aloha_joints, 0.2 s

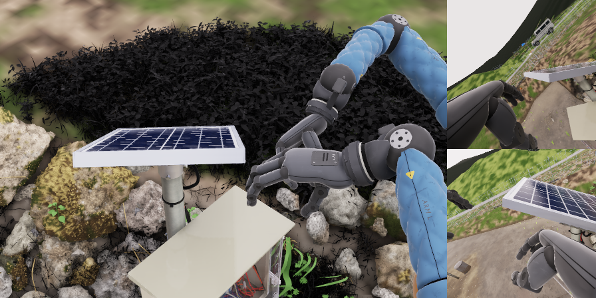R joints 119 70 -101 129 -82 41 -89, 414 -141 1566, -8 84 -53, 98 -4 -21, 12, tips 17 26 123, 25 65 124, 6 44 74, -13 40 66. L joints 120 23 -77 104 66 -86 66, 479 14 1686, 39 -4 -92, -89 26 -39, 75, tips 17 -1 123, 28 -92 125, 6 -93 125, -17 -93 121. Torso joints 729. Camera 603 684 2398, -3 -74 -67, -100 6 -1
[2.099, 0.398, -1.350, 1.821, 1.160, -1.508, 1.155, 0.78, 0.017, -0.001, 0.123, 0.028, -0.092, 0.125, 0.006, -0.093, 0.125, -0.017, -0.093, 0.121, 2.077, 1.226, -1.766, 2.246, -1.431, 0.707, -1.557, 0.13, 0.017, 0.026, 0.123, 0.025, 0.065, 0.124, 0.006, 0.044, 0.074, -0.013, 0.040, 0.066, 0.729]

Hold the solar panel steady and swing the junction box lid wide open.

[2.096, 0.388, -1.356, 1.862, 1.097, -1.482, 1.176, 0.77, 0.017, -0.001, 0.123, 0.027, -0.092, 0.125, 0.006, -0.093, 0.125, -0.017, -0.093, 0.121, 1.969, 1.237, -1.800, 2.259, -1.541, 0.507, -1.445, 0.17, 0.017, 0.023, 0.123, 0.025, 0.069, 0.125, 0.006, 0.044, 0.074, -0.013, 0.040, 0.066, 0.729]
